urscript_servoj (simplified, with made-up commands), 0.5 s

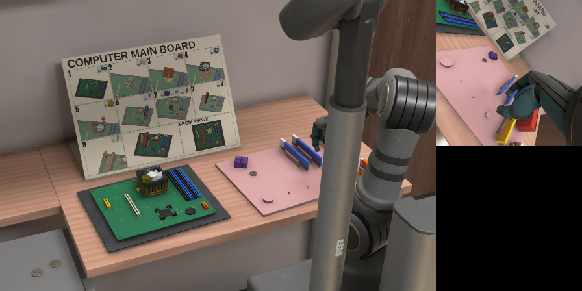R joints -18 -12 -48 130 30 36 -67, 392 -115 966, 0 1 -100, 97 25 0, 17, tips 12 19 105, 13 60 105, 5 37 63. Torso joints 502. Base. Camera -779 674 1831, 78 -34 -52, -40 -92 1
servoj([-0.3097, -0.2135, -0.8342, 2.2607, 0.5211, 0.6250, -1.1611])
rq_move(202)
set_thumb([0.012, 0.019, 0.105])
set_index([0.013, 0.060, 0.105])
set_middle([0.005, 0.037, 0.063])
set_torso([0.502])
set_base([0.000, 0.000, 0.0000])

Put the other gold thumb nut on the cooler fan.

servoj([-0.1877, 0.2109, -1.1248, 2.1419, 1.0614, 0.9198, -1.8105])
rq_move(203)
set_index([0.013, 0.059, 0.106])
set_base([0.000, 0.000, 0.0001])
